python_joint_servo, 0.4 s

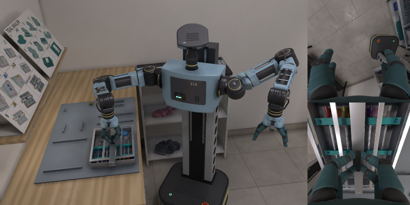R joints 83 58 -71 103 89 -104 104, 471 -271 80, 0 0 -100, 50 -87 0, 5, tips 19 -12 129, 19 10 130, -19 10 130, -19 -12 130. L joints 50 134 -48 132 117 -80 96, 252 441 110, 0 0 -100, 0 -100 0, 112, tips 19 66 131, 19 -66 131, -19 -66 131, -19 66 131. Torso joints 604. Base. Camera 1427 464 980, -76 -39 -51, -42 91 -6
right.servo_j([1.444, 1.017, -1.235, 1.798, 1.553, -1.809, 1.814])
right.gripper.move(0.005)
right.move_thumb(0.019, -0.012, 0.129)
right.move_index(0.019, 0.010, 0.130)
right.move_middle(-0.019, 0.010, 0.130)
right.move_ring(-0.019, -0.012, 0.130)
left.servo_j([0.874, 2.342, -0.829, 2.310, 2.047, -1.400, 1.677])
left.gripper.move(0.112)
left.move_thumb(0.019, 0.066, 0.131)
left.move_index(0.019, -0.066, 0.131)
left.move_middle(-0.019, -0.066, 0.131)
left.move_ring(-0.019, 0.066, 0.131)
torso.move(0.604)
base.move(0.000, 0.000, 0.000)

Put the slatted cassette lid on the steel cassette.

right.servo_j([1.419, 1.025, -1.244, 1.807, 1.536, -1.782, 1.811])
right.gripper.move(0.000)
right.move_thumb(0.019, 0.015, 0.113)
right.move_index(0.019, -0.028, 0.100)
right.move_middle(-0.019, -0.028, 0.100)
right.move_ring(-0.019, 0.028, 0.100)
left.servo_j([0.874, 2.343, -0.830, 2.311, 2.046, -1.399, 1.676])
